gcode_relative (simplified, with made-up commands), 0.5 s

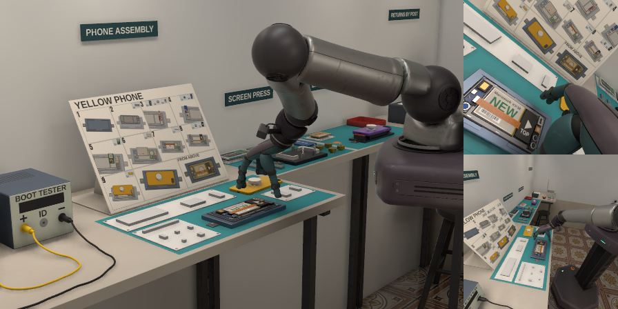R 450 -139 53, 0 0 -100, 89 -45 0, 96, tips 15 -12 123, 24 106 124, 6 106 126, -10 40 66, -22 39 60. Camera 58 1382 525, 28 -93 -24, -96 -29 0

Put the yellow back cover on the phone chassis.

G91 G1 X14.6 Y-46.7 Z23.4 A-0.1 B0.1 C2.9 S65.1
M100 (thumb) 0.1 21.3 1.0
M100 (index) -0.2 -21.3 0.6
M100 (middle) 0.0 -19.4 -0.7
